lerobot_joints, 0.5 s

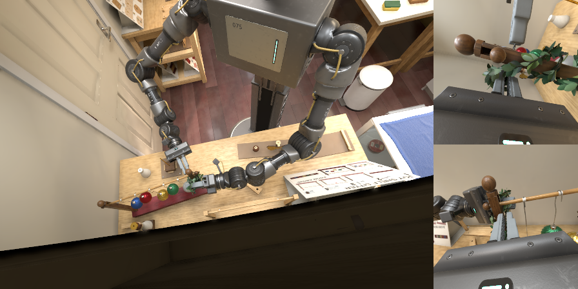R joints 54 39 -101 91 26 7 -119, 590 -82 255, 55 83 -9, 83 -55 0, 7. L joints 26 9 -37 77 -17 3 112, 642 -33 256, 64 -77 0, 0 0 -100, 7. Torso joints 921. Base. Camera 655 253 1104, -25 -30 -92, -51 85 -14
{"right_j1.pos": 54.1, "right_j2.pos": 39.0, "right_j3.pos": -101.4, "right_j4.pos": 91.2, "right_j5.pos": 26.0, "right_j6.pos": 6.7, "right_j7.pos": -118.7, "right_grip.pos": 6, "left_j1.pos": 25.5, "left_j2.pos": 9.1, "left_j3.pos": -36.8, "left_j4.pos": 77.1, "left_j5.pos": -17.3, "left_j6.pos": 3.5, "left_j7.pos": 112.0, "left_grip.pos": 6, "t1.pos": 921.2, "forward.pos": 0.0, "left.pos": 0.0, "turn_left.pos": 0.0}

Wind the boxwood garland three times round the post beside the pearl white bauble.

{"right_j1.pos": 54.2, "right_j2.pos": 39.0, "right_j3.pos": -101.4, "right_j4.pos": 91.3, "right_j5.pos": 26.0, "right_j6.pos": 6.6, "right_j7.pos": -118.7, "right_grip.pos": 6, "left_j1.pos": 24.5, "left_j2.pos": 10.0, "left_j3.pos": -36.5, "left_j4.pos": 78.8, "left_j5.pos": -17.4, "left_j6.pos": 3.1, "left_j7.pos": 112.2, "left_grip.pos": 27, "t1.pos": 921.1, "forward.pos": 0.0, "left.pos": 0.0, "turn_left.pos": 0.0}
